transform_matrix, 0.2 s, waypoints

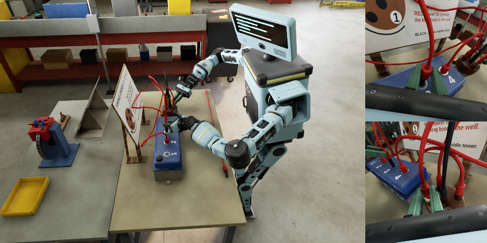R 532 -187 190, 65 64 -41, 70 -71 1, 16. L 581 71 217, 69 -59 -43, -65 -76 1, 23. Base. Camera 524 1100 1083, -3 -77 -64, -100 5 -1
right matrix: 0.287 0.703 0.651 0.532 0.290 -0.711 0.640 -0.187 0.913 0.005 -0.409 0.190; gripper: 0.016
left matrix: 0.331 -0.646 0.688 0.581 -0.273 -0.764 -0.585 0.071 0.903 0.005 -0.429 0.217; gripper: 0.023
base: 0.000 0.000 0.000

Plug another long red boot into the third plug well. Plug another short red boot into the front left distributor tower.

right matrix: 0.287 0.703 0.651 0.532 0.291 -0.711 0.640 -0.187 0.913 0.006 -0.408 0.182; gripper: 0.001
left matrix: 0.330 -0.646 0.688 0.581 -0.274 -0.764 -0.585 0.071 0.903 0.005 -0.429 0.211; gripper: 0.000
